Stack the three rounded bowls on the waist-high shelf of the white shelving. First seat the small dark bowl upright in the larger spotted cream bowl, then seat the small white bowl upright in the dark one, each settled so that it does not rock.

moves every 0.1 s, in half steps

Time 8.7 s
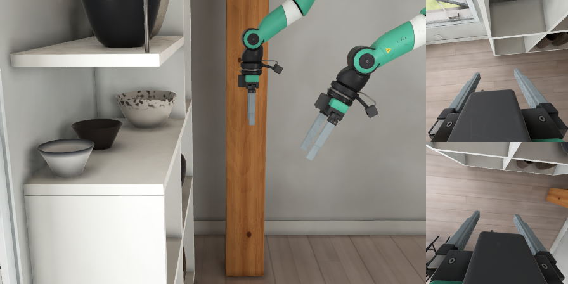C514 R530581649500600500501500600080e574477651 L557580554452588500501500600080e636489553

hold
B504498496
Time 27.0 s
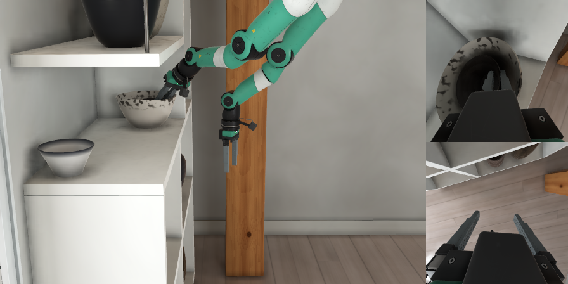C514 R516637707500600500534500594080e558533694 L452576704443567548580531551014e527520630

L502498502502500498500
L507496505503500493500
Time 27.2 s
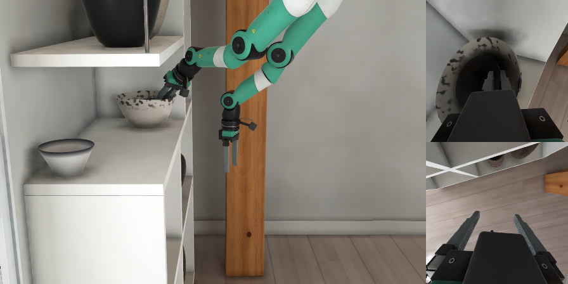C514 R516637707500600500534500594080e558533694 L452576704444567548580531551014e527520630

L513490508505500491500
L516480510
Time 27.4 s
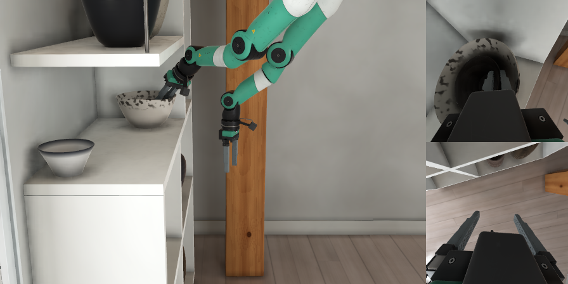C514 R516637707500600500534500594080e558533694 L453575704446568549581528551014e527521630

L513468506504500499500
L502460500505498503500
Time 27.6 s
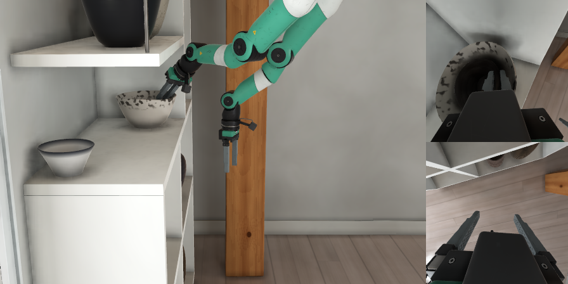C514 R516637707500600500534500594080e558533694 L455572705446568550581527552014e528522630

L492460485511496506500
L483464470521492507500
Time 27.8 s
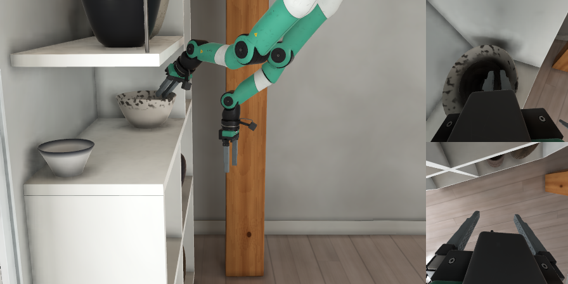C514 R516637707500600500534500594080e558533694 L454569704444565551580527554014e529523629

L478468447530488510508
L472468423536484511500
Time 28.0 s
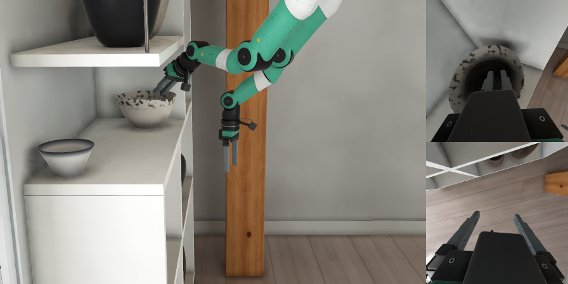C514 R516637707500600500534500594080e558533694 L452567701442561553578525557016e531528624

L469468402538480510516
L464468386540476510500
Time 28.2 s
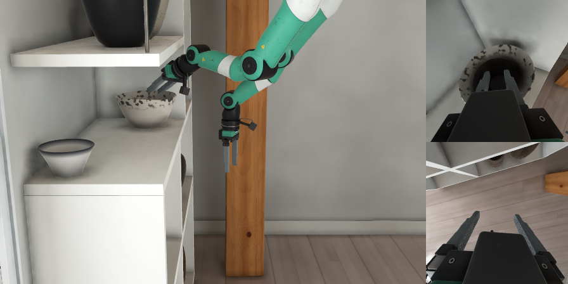C514 R516637707500600500534500594080e558533694 L450564694437553556574521564032e534533617

L463472376538474508500
L461474368533472507500
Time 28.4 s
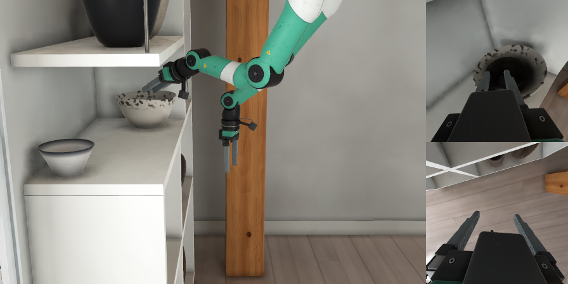C514 R516637707500600500534500594080e558533694 L446561681430544557568513572032e537538611

L463482364525472506500
L464490362515474506500
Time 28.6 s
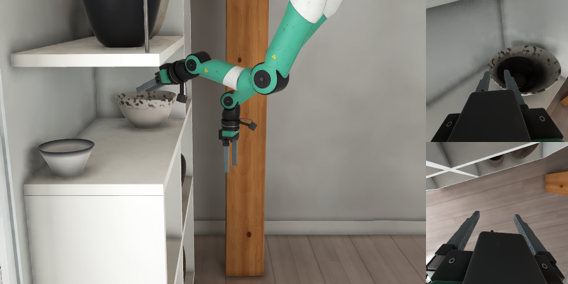C514 R516637707500600500534500594080e558533694 L443559669425539554562509578032e540541605

L466500362503478508500
L466508362491480507500
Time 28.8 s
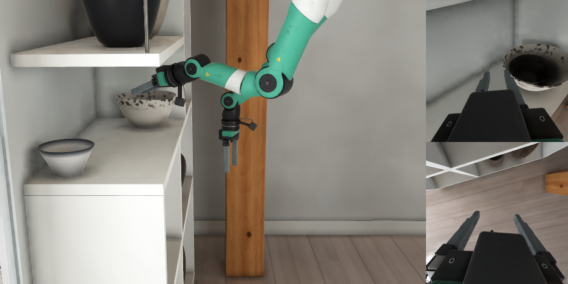C514 R516637707500600500534500594080e558533694 L440559658422537550557509582032e542543600

L468514361483482507500
L470518361478482503500
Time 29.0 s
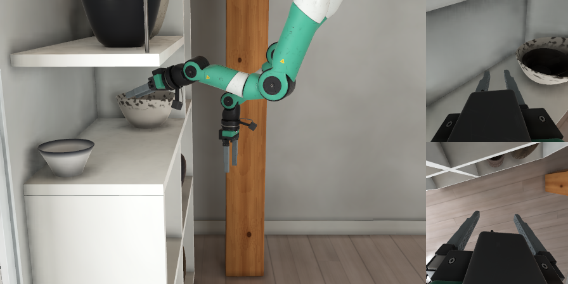C514 R516637707500600500534500594080e558533694 L438560649419537546553513584032e544544597

L470520359476482504500
L470520359476482502500
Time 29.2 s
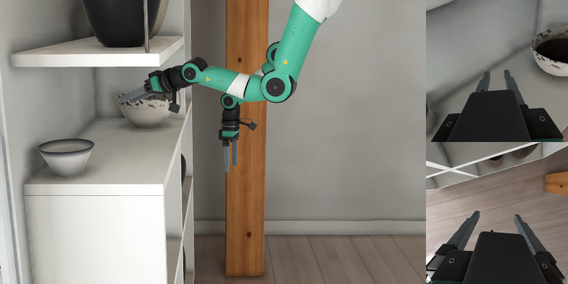C514 R516637707500600500534500594080e558533694 L435562634416540537548520585032e545544594

L472520359474482502500
L472518359474482502500
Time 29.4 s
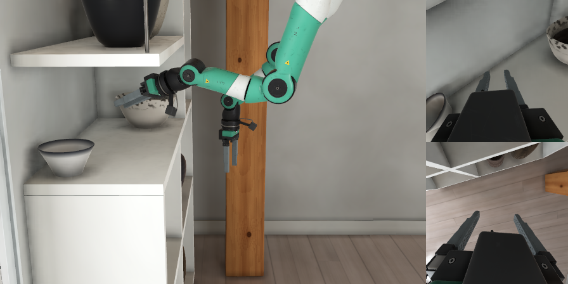C514 R516637707500600500534500594080e558533694 L433563623414542531544527586032e545545592

L474520358474482502500
L474518358476482500500
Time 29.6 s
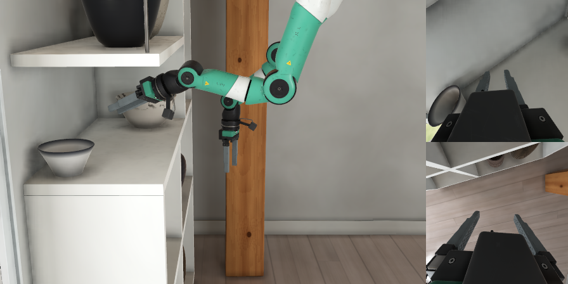C514 R516637707500600500534500594080e558533694 L431565611413543523539533586032e545545590

L474518360476482500500
L477516364476484500500
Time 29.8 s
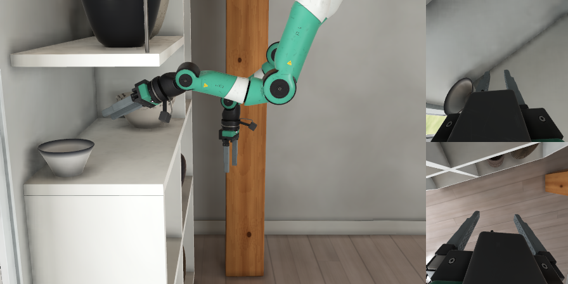C514 R516637707500600500534500594080e558533694 L428566599412544516535539585032e544544588

L478516374478486499500
L481514388481490497500
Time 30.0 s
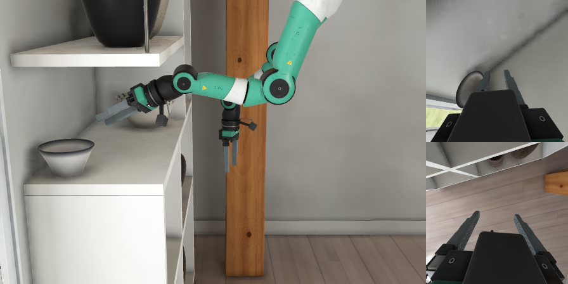C514 R516637707500600500534500594080e558533694 L427568591411545511533543584032e543544586

L482512408487494496500
L485510427493500497500
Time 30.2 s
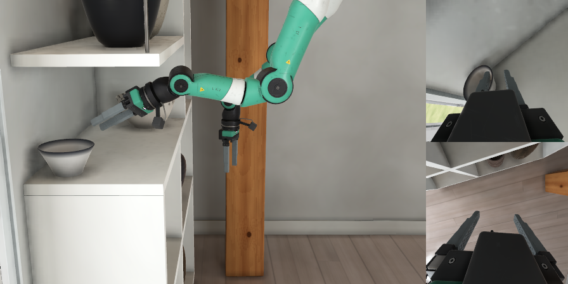C514 R516637707500600500534500594080e558533694 L425569581412547507532547582032e540543584

L490506451496502499500
L496504474498502498500
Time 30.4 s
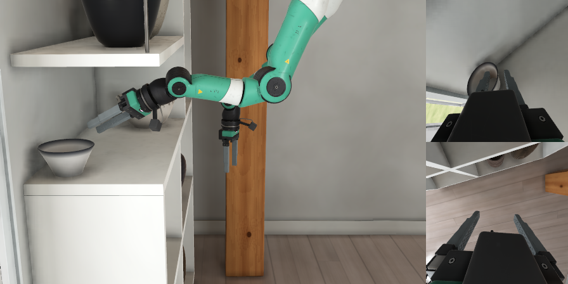C514 R516637707500600500534500594080e558533694 L424569577412547508533548582032e539542582

hold
hold
hold
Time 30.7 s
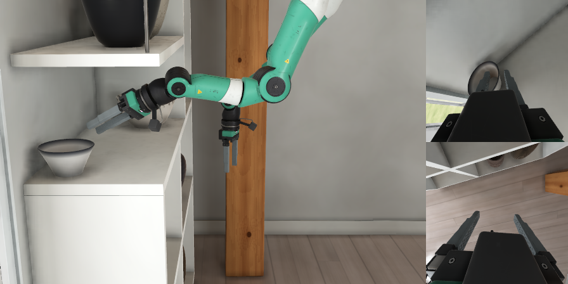C514 R516637707500600500534500594080e558533694 L424570576412548508533548581032e538542582

L486518498501500494500
L473534494500500488500
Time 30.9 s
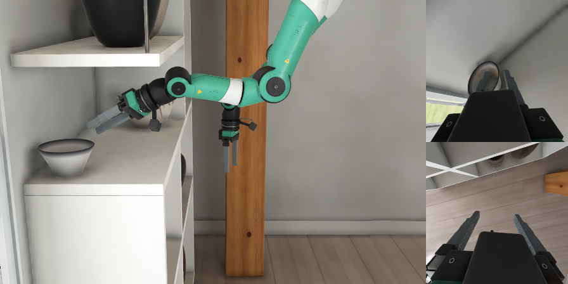C514 R516637707500600500534500594080e558533694 L424570576412548508533548581032e538542582

L462546492500500484500
L464544491500500484500
